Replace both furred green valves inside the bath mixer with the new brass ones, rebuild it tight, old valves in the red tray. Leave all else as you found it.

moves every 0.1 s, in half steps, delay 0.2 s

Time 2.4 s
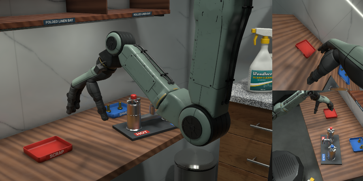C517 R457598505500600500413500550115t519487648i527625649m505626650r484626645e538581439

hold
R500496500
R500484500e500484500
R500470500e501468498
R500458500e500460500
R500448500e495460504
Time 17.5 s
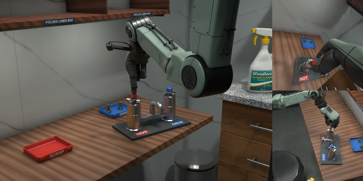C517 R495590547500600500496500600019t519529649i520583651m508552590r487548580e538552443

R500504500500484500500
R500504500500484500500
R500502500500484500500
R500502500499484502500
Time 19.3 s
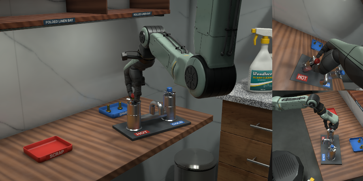C517 R495597547500600500461500592019t519529649i520583651m508552590r487548580e540552441

Rt500511500
Rt501504498i501492497m500500499r500500499
Rm500500498r500501498
Rt501503498i502492497m500500497
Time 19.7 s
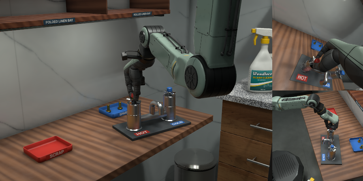C517 R495597547500600500461500592007t519538650i520576652m508552590r487548580e540552441

Rt500505498i501492498m500500497r500501498
Rt500506498i501491498r500500498
Rt501508498m500500498
Rt501508498i502490497
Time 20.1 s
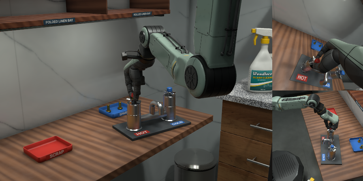C517 R495597547500600500461500592007t520538648i521575650m508553587r487549577e540552441

R500496500t501509498i502488497r500500499
R500490500i502487496m500500499
R498484499t501512497i502485496r500500499
R498482499t501514496i502484495m500500499
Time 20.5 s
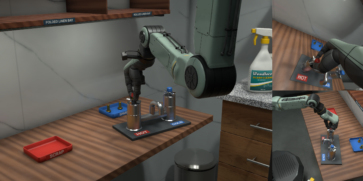C517 R495596547500600500461500592006t519539648i521574650m508553585r487549576e540552441

R500486500t502515496r500500499
Rt502517495i503483494m500500499
hold
Rt502518494i503481493
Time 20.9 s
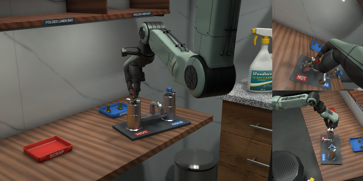C517 R495593547500600500461500592006t519538648i521573650m508553584r487549575e540552442

Rt502519494i503480493m500500499r500501499
R497492498500502500500t502520494
R488482497500506500500t503521493i504479492m500500498r500501498
R468490491500514500500t503522493i504478492m500500497r500501497
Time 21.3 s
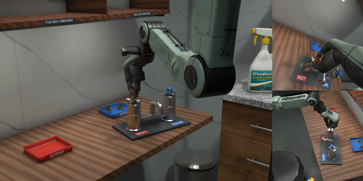C517 R495593547500600500461500592005t519538648i521573650m508553583r487550574e540552442

R443516484500522500500t503521493m500500496
R427536481500530500500t502518495i502482494r500501497
R419544478500532500500t502515496i502484495m500500497r500501497
R428550482502528501500t502513496i502486495m500501497
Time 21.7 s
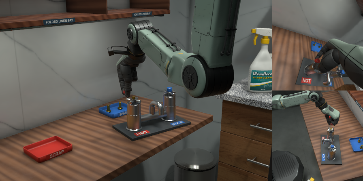C517 R486594544500600500474500597005t520539648i522573650m508553580r487551571e539552442

R447556487502522501500t501512497i502487496
R468560491500514500500t501511497i502488496r500500499
R488558497t501511497i502489497
R497556501t501511497
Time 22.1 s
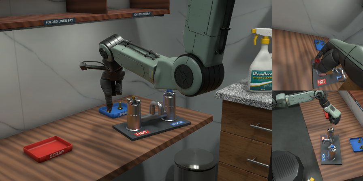C517 R472606541501600500493500600006t520538648i521573650m509554576r487552568e534551445

R503556499t501510497
R501554498i501489497
R500554500
R500548500i501490497
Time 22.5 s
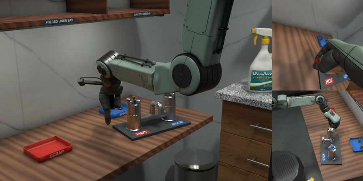C517 R471618541501600500495500600007t520538648i522573650m509554576r487552568e533551446

R500534500
R500520500
R500514500
R500510500
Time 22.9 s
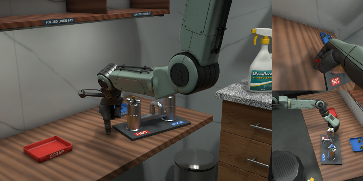C517 R471628541501600500495500600007t520538648i521574650m509554576r487552568e532551447

hold
hold
R501504498
R501500498
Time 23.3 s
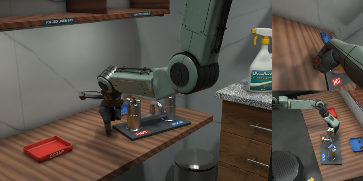C517 R471629541500600501494499600007t520538648i521573650m509554576r487552568e531551447

hold
hold
Rt501507498i501493498
Rt500502499i500498499
Rt500499500i500501500
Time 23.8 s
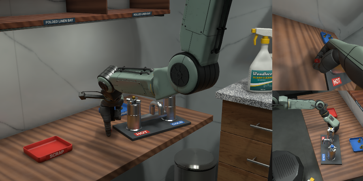C517 R471629541500600500494500600007t520538648i521573650m509554576r487552568e531551447

R500500500500498500500
Ri500501500
Rt500499500i500501500
Rt500497500i499503500
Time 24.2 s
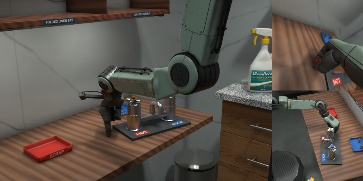C517 R471629540500600500494500600009t520536648i521575650m509554576r487552568e532551447

Rt500494500i499507500m500499503r500499503
Ri499508500m500497505r500497507
Rt500498500i499507499m500499509r500497508
R500498500i500503500m499501506r500498507
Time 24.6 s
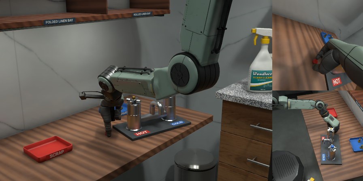C517 R471629540500600500494500600015t520532648i520579650m509553578r487551569e532551447

R500482500t500497500i500503500m499500504r500500505
R500466500t500493500i500505500m500500503
R500452500t500490500i499507500m500500503r500500502
R500446500t500489500i499510500m500500503
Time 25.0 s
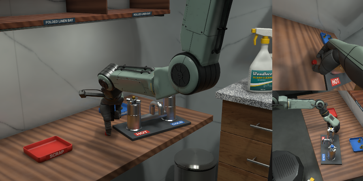C517 R471626541500600500494500600020t519529648i520585650m508552585r487548578e532551447

R500444500t500489500i500510500m500500503r500500501
R500444500i500507500
R500442500500498500500
R503442502500494500500
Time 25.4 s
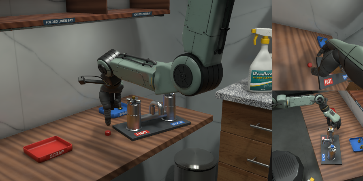C517 R471614540500600500494500600039t519516648i519597650m508552589r487548579e533551445

R516448505498478499500
R529456507498462499500
R535466509500454500500
R537476510500454500500
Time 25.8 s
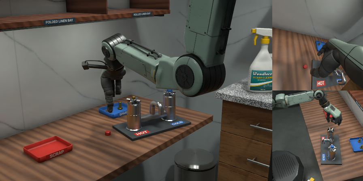C517 R473602541501600500481500598042t520514648i519598650m508552590r487548580e535552444

R536478511500454500500
R536478511500452500500
R536478511500450500500
R538476511500448500500
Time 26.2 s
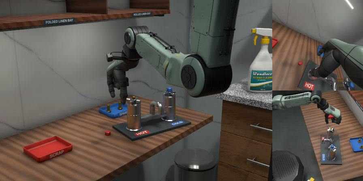C517 R481596543500600500448500585043t519514648i519598650m508552590r487548580e538552443

R540476512498448499500
R538482511498450499500
R534486510498454499500
R526494508498464499500
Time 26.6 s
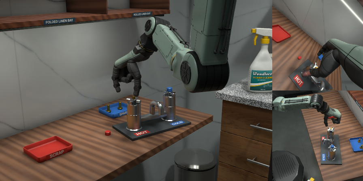C517 R490591546500600501419499559043t519514648i519598650m508552590r487548580e539551449

R517498504498476499500
hold
R502500501
R500500500500500500500
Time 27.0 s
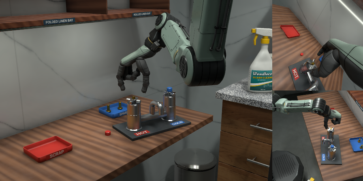C517 R495589547500600500407500538043t519514648i519598650m508552590r487548580e539550457

hold
hold
hold
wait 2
R498516499
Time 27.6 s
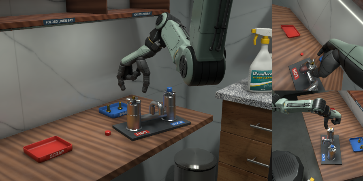C517 R495589547500600500407500538043t519514648i519598650m508552590r487548580e539550457

R500530500500502500500
R500536500
R500534500
R500532500
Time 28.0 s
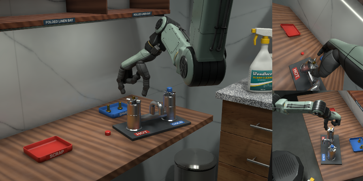C517 R495594547500600500408500538043t519514648i519598650m508552590r487548580e539550457

R500526500
R501514498
hold
R500500500
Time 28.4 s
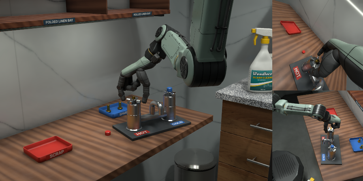C517 R495600547500600500408500539043t519514648i519598650m508552590r487548580e539550456

hold
Rt500503500i500498500
Rt500506500i500495500
Ri500495500
Rt500505500i500495500
Rt500499500i500495500
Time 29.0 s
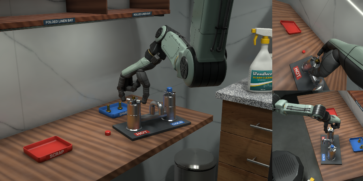C517 R495600547500600500408500539039t519516648i519597650m508552590r487548580e539550456

Rt500499500i500499500
Rt501511499i502489499m500500498r500500498
Rt502525496i503477495m500499496r500500496
Rt503534493i505468492
Rm500500496r500500496
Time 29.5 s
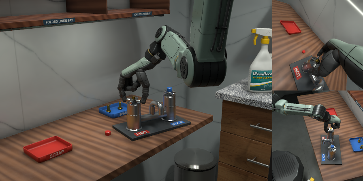C517 R495600547500600500408500539034t520519648i520592650m508552589r487549579e539550456

Rt502534492i504467491m500500496r500500497
Rm500500496r500500497
Rt503533492m500500496r500501497
R500498500
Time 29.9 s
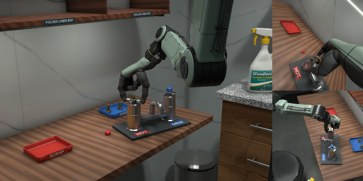C517 R495600547500600500408500539032t519520649i520591650m508552583r487549574e539550456

R500492500m500500496r500501497
R500486500
R500480500m500501497r500501497
R500476500
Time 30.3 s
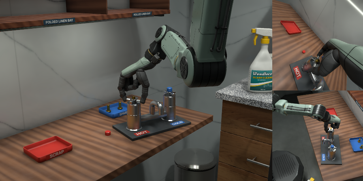C517 R495600547500600500408500538032t519520649i519591650m508552579r487550570e539550456

R500474500
R500466500m500502499r500501499
R500466500
R500472500
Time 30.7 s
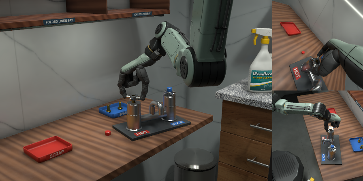C517 R495596547500600500408500539032t519520649i519591650m508553577r487551568e539550456

R501488498
hold
hold
R492500490500506500500t503531493i505470493
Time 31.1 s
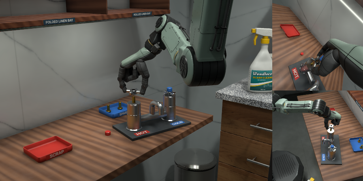C517 R495591547500600500408500539033t520520649i519591650m508554576r487551567e539550457

R481498478500514500500t502528494i504473494
R470496466500524500500t502525495i504475495
R462506459500530500500t502523495i503477495
R457534455500532500500t502522496i503478496
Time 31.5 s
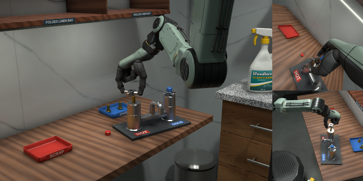C517 R492591544500600500411500546033t520520649i519591650m508554576r487551567e539550454

R457558455500532500500t501521496i502479496
R457572455500532500500t501520496i502480496
R457578455502532501500t501520497i502480497
R459580457502532501500t501519497i503481497
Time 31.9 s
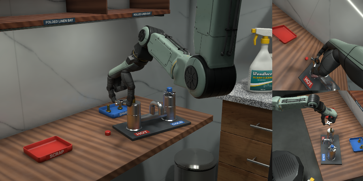C517 R482600535500600499425501566034t520520649i519591650m508554576r487551567e540552441

R462580459502530501500
R470574469502522501500
R482568481500514500500
R493550493
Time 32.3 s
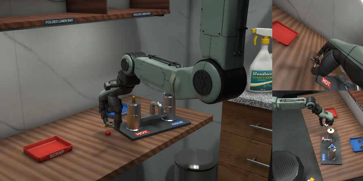C517 R474618525500600500442500582034t520520649i520591650m508554576r487551567e543552433

R498532499
R501520498
R501514498
hold
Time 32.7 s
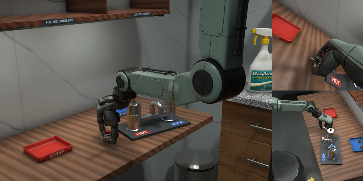C517 R472628524500600500446500584034t520520649i520591650m508554576r487551567e543552434

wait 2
R500502500t501509499i501491499
Rt500501500i500500501
R500502500500498500500t500499500i500501500
Ri500501500
